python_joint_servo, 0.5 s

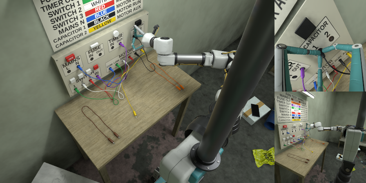R joints 72 71 -74 118 17 -54 -119, 753 -366 250, 92 -8 -38, -39 -21 -90, 9, tips 0 -5 162, 13 6 167, -13 6 167. Torso joints 286. Base. Camera -17 295 1036, 44 -41 -80, -66 -75 1
arm.servo_j([1.252, 1.236, -1.289, 2.067, 0.291, -0.945, -2.079])
arm.gripper.move(0.009)
arm.move_thumb(0.000, -0.005, 0.162)
arm.move_index(0.013, 0.006, 0.167)
arm.move_middle(-0.013, 0.006, 0.167)
torso.move(0.286)
base.move(0.000, 0.000, 0.000)

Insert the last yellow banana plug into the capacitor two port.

arm.servo_j([1.383, 1.316, -1.247, 2.205, 0.755, -1.071, -2.242])
arm.gripper.move(0.032)
arm.move_thumb(0.000, -0.022, 0.167)
arm.move_index(0.020, 0.012, 0.167)
arm.move_middle(-0.021, 0.012, 0.168)
